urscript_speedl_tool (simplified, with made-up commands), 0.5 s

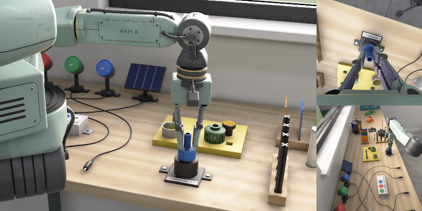R 78 480 924, 0 100 0, -100 0 2, 21. Base. Camera 576, 1 40 92, 100 -2 0

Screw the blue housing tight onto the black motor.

speedl(in_tool([0.000, 0.000, 0.000, 0.00, 0.00, 0.01]), a=5)
rq_move(237)
set_base([0.000, 0.000, 0.000])
